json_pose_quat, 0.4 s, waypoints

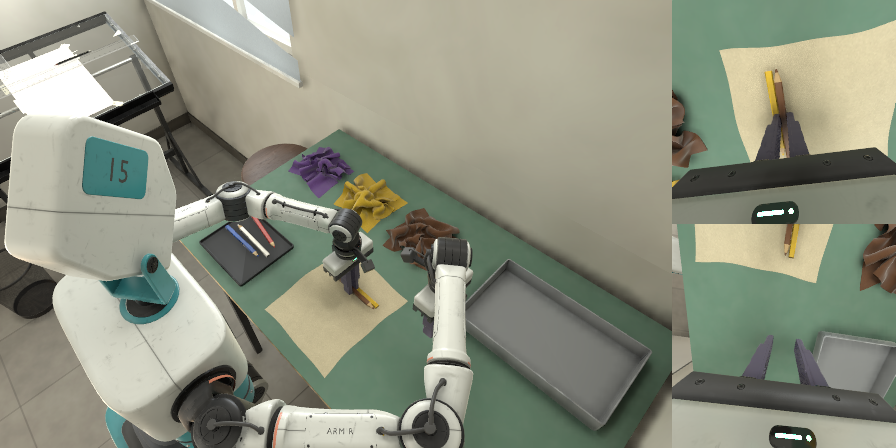R 505 -303 132, 0 0 -100, 100 1 0, 40. L 483 -45 22, 0 0 -100, -100 2 0, 12. Base. Camera 82 -532 1025, 40 52 -76, 74 -67 -7
{"right": {"position": [0.505, -0.303, 0.132], "rotation": [0.001, -0.704, -0.710, 0.001], "gripper": 0.040}, "left": {"position": [0.483, -0.045, 0.022], "rotation": [0.000, 0.702, -0.713, 0.000], "gripper": 0.012}, "base": [0.000, 0.000, 0.000]}

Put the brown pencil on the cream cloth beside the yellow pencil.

{"left": {"position": [0.483, -0.044, 0.021], "gripper": 0.020}}
